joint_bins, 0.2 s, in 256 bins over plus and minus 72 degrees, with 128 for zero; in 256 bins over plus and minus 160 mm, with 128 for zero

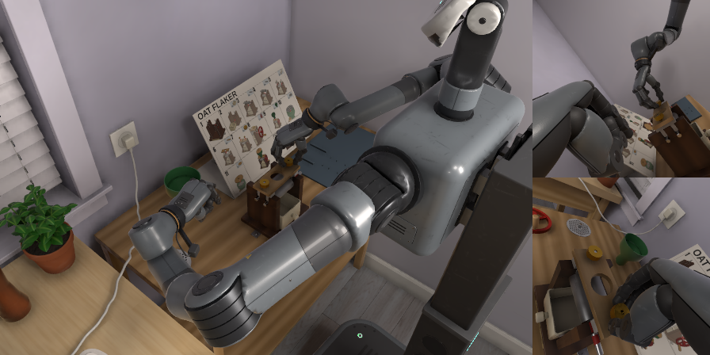R joints 37 58 -64 130 36 -56 38, 461 -43 192, -1 0 -100, 71 70 -1, 18, tips 16 30 123, 25 64 125, 6 65 125, -14 43 57. L joints 11 84 -47 98 -3 57 55, 459 240 245, 16 -65 -74, -18 72 -67, 0, tips 23 -44 80, 24 -48 124, 6 -44 75, -13 -40 67. Torso joints 756. Base. Camera -179 725 1090, 50 -52 -69, -72 -69 0

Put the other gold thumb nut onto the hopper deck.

122 113 128 127 101 96 168 8 128 128 128 128 128 128 128 128 128 128 128 128 128 128 128 128 128 128 128 0 128 128 128 128 128 128 128 128 128 128 128 128 128 128 128 128
